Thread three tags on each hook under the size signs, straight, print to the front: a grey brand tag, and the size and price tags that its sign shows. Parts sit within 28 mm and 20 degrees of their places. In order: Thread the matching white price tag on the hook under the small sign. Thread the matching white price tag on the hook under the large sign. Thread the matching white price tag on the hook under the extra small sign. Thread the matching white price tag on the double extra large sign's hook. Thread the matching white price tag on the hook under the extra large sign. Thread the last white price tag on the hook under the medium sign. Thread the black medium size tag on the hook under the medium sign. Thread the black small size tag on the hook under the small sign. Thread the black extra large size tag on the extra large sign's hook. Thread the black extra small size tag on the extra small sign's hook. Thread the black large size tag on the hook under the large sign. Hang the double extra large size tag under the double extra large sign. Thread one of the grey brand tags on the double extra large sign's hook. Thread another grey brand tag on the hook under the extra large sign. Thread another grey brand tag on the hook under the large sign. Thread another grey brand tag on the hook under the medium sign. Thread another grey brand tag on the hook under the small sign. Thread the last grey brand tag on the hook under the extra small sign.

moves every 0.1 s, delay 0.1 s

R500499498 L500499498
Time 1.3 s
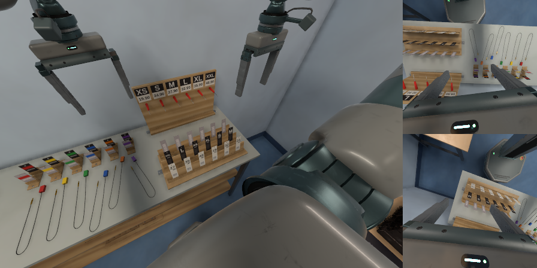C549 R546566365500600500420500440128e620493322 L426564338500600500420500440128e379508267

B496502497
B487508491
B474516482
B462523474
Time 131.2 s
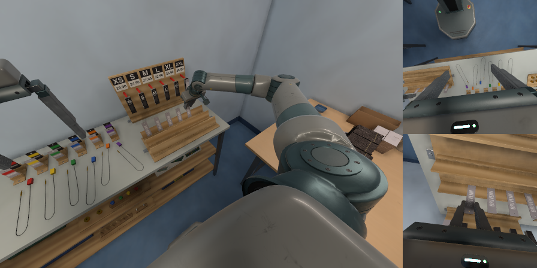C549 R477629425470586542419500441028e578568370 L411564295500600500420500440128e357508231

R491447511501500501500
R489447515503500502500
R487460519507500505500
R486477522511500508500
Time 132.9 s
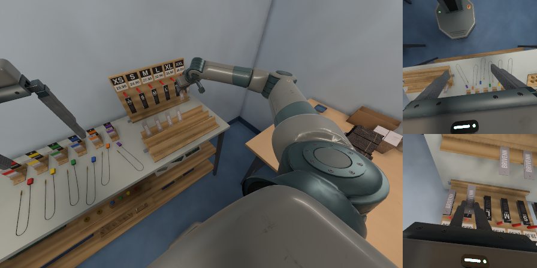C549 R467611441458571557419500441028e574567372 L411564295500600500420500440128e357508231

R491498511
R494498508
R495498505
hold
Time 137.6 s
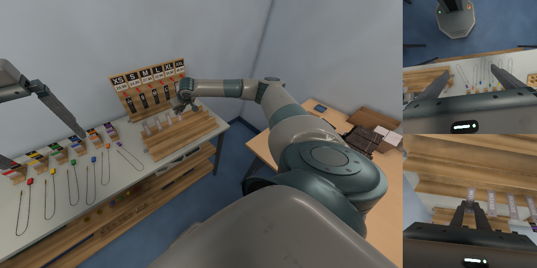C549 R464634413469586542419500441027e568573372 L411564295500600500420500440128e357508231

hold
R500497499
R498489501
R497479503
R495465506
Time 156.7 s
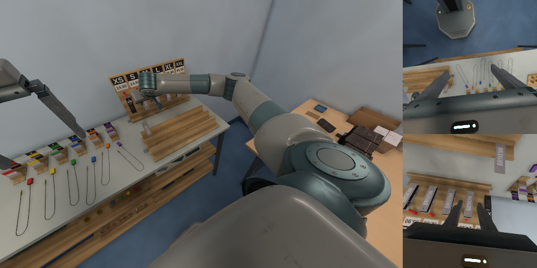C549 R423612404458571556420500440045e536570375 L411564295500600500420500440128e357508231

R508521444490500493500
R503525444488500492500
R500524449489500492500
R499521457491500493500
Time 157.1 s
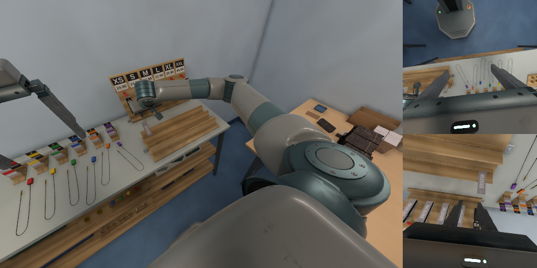C549 R425619388464579549420500441045e534572374 L411564295500600500420500440128e357508231

R500515468493500494500
R500510478495500496500
R501505487
hold
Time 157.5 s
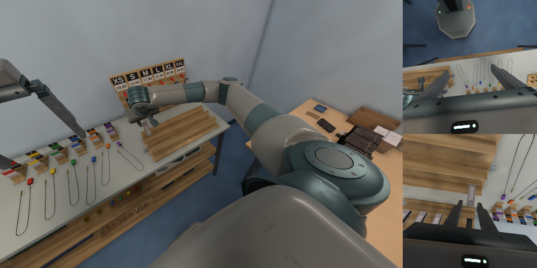C549 R425624378469585542420500441045e527574373 L411564295500600500420500440128e357508231

hold
hold
hold
R497507504500500500497
R494515508500500500495
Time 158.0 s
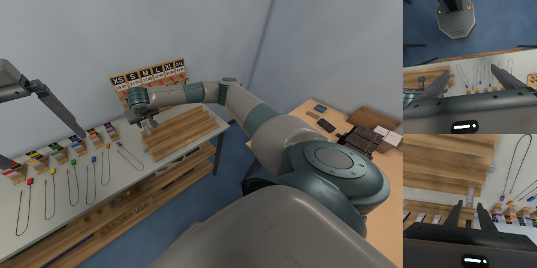C549 R425624377469585542420500441045e527574373 L411564295500600500420500440128e357508231

R492523511
R492523511
R494519509500500500500
R496513506e496511496
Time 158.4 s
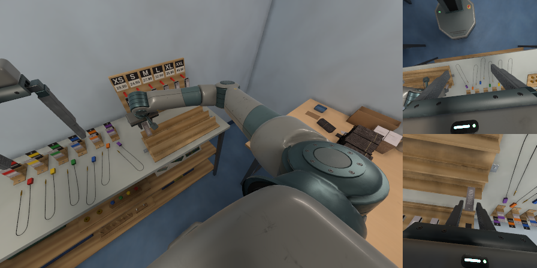C549 R423632381470586542420500441040e526577372 L411564295500600500420500440128e357508231

R498507503
hold
hold
R500499499500500500485
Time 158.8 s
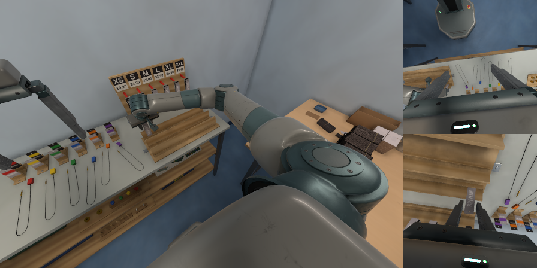C549 R422635382470586542420500441040e526579371 L411564295500600500420500440128e357509231

hold
hold
hold
R501497500
R500489501
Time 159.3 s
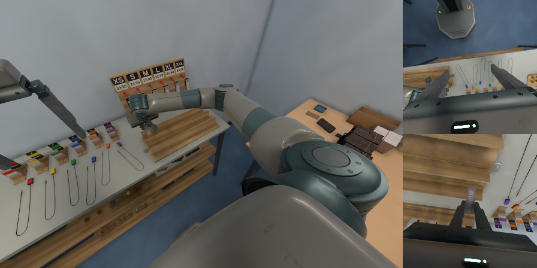C549 R421635382470586542420500441028e525579371 L411564295500600500420500440128e357509231

R498479503
R496465506
R494455508
R491447511501500501500
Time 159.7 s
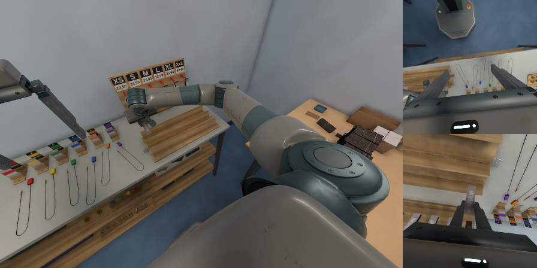C549 R420625384470586542420500441028e524574372 L411564295500600500420500440128e357509231

R487447514503500503500
R483460517507500505500
R480478518511500508500
R480492517513500509500
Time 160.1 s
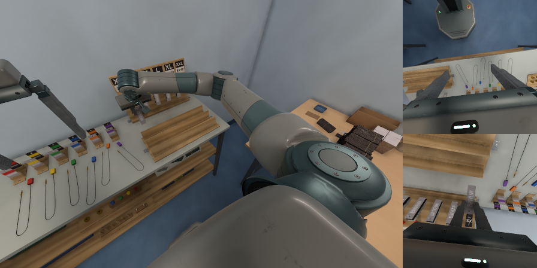C549 R415611389466581547420500441028e521567373 L411564295500600500420500440128e357509231

R482499515512500509500
R486500511509500507500
R490500507507500505500
hold
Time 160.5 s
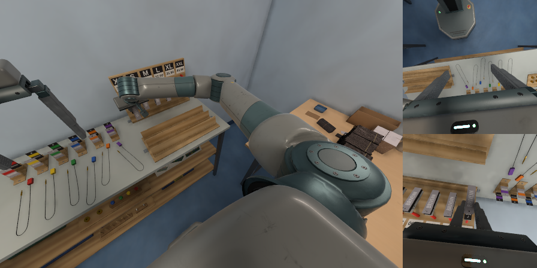C549 R409611394459572556420500441028e520570372 L411564295500600500420500440128e357508231

R498500501
hold
hold
hold
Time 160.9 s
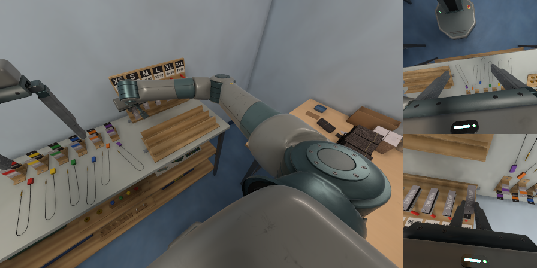C549 R409612394458571557419500441028e520570372 L411564295500600500420500440128e357508231

hold
hold
hold
R502499500
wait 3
R497498504
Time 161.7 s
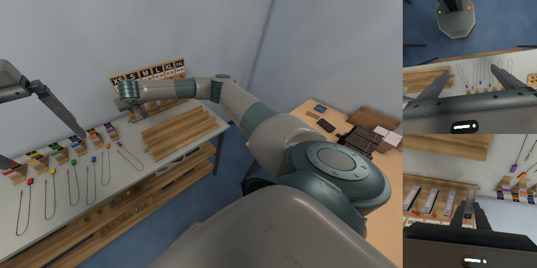C549 R409612394458571557419500441028e520570372 L411564295500600500420500440128e357509231

R493497510
R490497515
R489498516
R490498514
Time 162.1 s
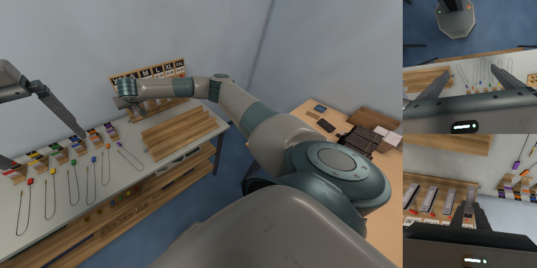C549 R406611399459571557419500441028e518569372 L411564295500600500420500440128e357509231

R491498512
R493498508
R496498506
hold
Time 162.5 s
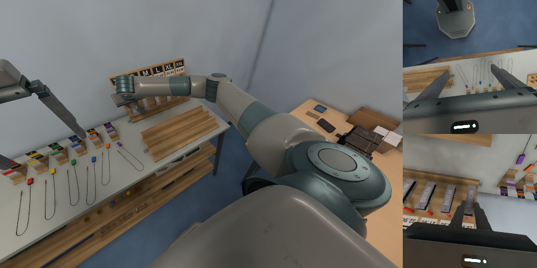C549 R403611402459571557419500441028e516569371 L411564295500600500420500440128e357508231

hold
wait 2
R499499501
R498499503
R497499504
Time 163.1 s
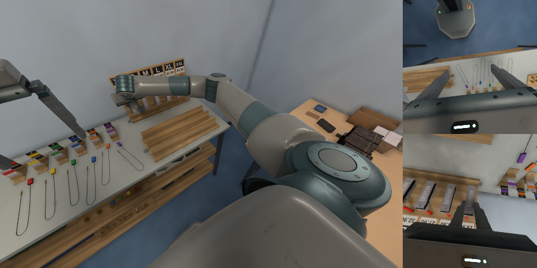C549 R403611403458571557419500441028e515569371 L411564295500600500420500440128e357508231

R497500505
R498500503
R499500502500500500513
hold
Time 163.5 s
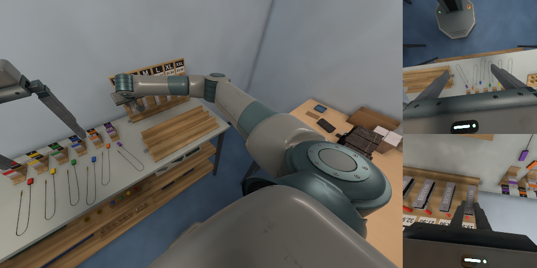C549 R402611404458571557420500441028e515568371 L411564295500600500420500440128e357508231

hold
hold
R502498497
R507498490e505507500
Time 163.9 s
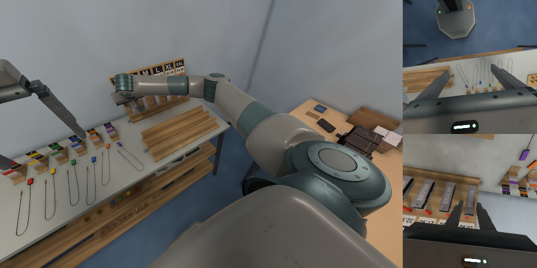C549 R401612405458571557419500441041e515568371 L411564295500600500420500440128e357508231

R515498480500500501506e511507502
R527498470e519508504
R537495464500500500503
R549491471
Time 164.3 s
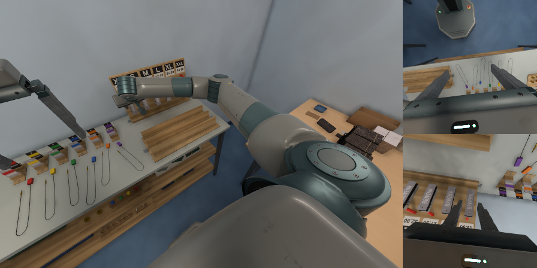C549 R407611398458571557420500441049e518570371 L412564295500600500420500440128e357508231

R558486483500500500503
R564483494
R567481500
R567480502
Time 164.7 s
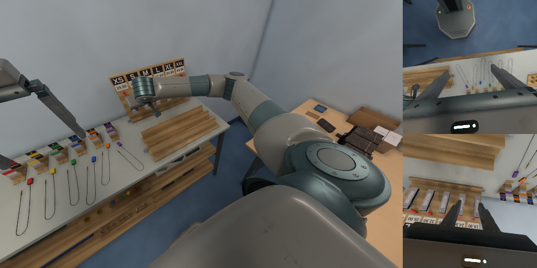C549 R428606393457570557420500440052e538568375 L411564295500600500420500440128e357508231

R567480503500500499505
R567480503
R566479504
R560481503
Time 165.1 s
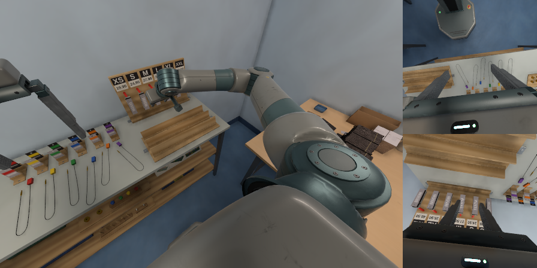C549 R450599394458570557420500440057e560564375 L411564295500600500420500440128e357508231

R552484502500500500503
R539488501
R527491501
R515494500
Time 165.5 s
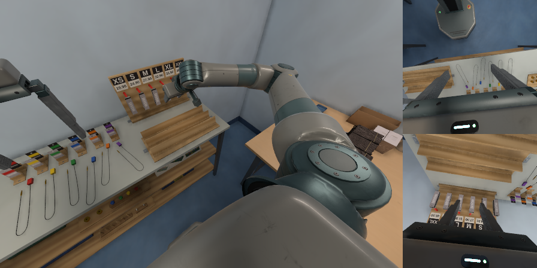C549 R465595395457570557420500440060e576560372 L411563295500600500420500440128e356509231

hold
hold
hold
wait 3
R499499499
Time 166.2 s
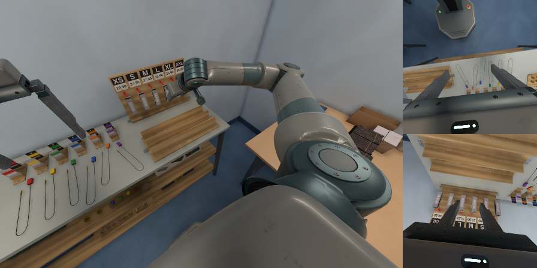C549 R466594395458570557420500440060e577560372 L411564295500600500420500440128e357508231

hold
hold
hold
hold
hold
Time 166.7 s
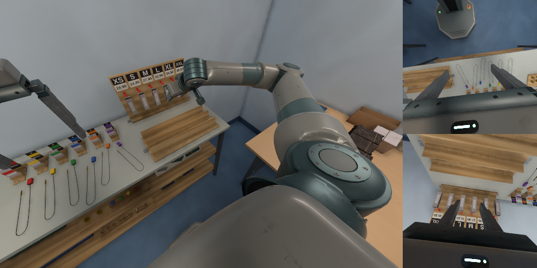C549 R466594395458570557420500440060e577560372 L411564295500600500420500440128e357508231

hold
hold
hold
hold
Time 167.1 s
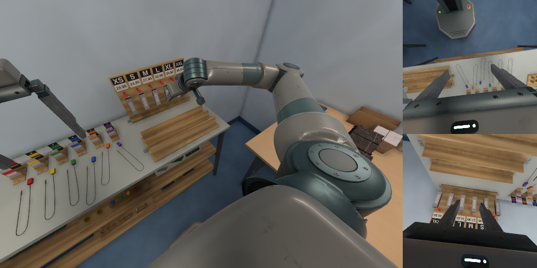C549 R466594395458570557420500440060e577560372 L411564295500600500420500440128e357508231

done
